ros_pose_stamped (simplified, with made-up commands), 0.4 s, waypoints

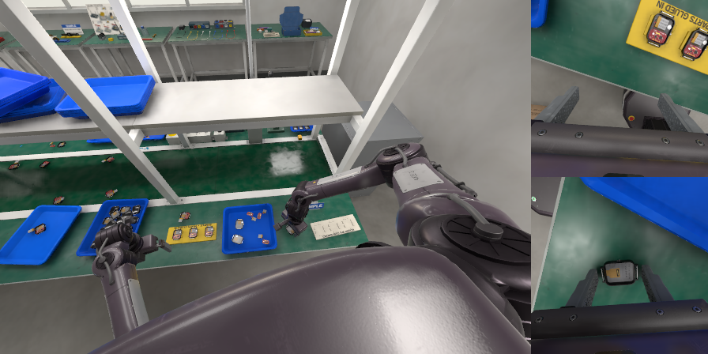R 352 -240 18, 0 0 -100, 96 28 0, 60. L 420 322 107, 0 0 -100, 0 -100 0, 110. Base. Camera 123 -26 825, 55 -21 -81, -35 -94 0
right_pose: {position: {x: 0.3521, y: -0.2403, z: 0.0178}, orientation: {x: -0.600, y: -0.800, z: 0.001, w: 0.001}}
right_gripper: {position: 0.0599}
left_pose: {position: {x: 0.4201, y: 0.3216, z: 0.1068}, orientation: {x: -1.000, y: 0.000, z: 0.001, w: 0.001}}
left_gripper: {position: 0.1100}
base: {forward: 0.0000, left: 0.0000, turn_left: 0.000}

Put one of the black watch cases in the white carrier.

right_pose: {position: {x: 0.3517, y: -0.2409, z: 0.0179}, orientation: {x: -0.600, y: -0.800, z: 0.000, w: -0.001}}
right_gripper: {position: 0.0479}
left_pose: {position: {x: 0.4204, y: 0.3216, z: 0.1066}, orientation: {x: -1.000, y: 0.000, z: 0.000, w: 0.000}}
base: {forward: 0.0001, left: 0.0001, turn_left: 0.000}
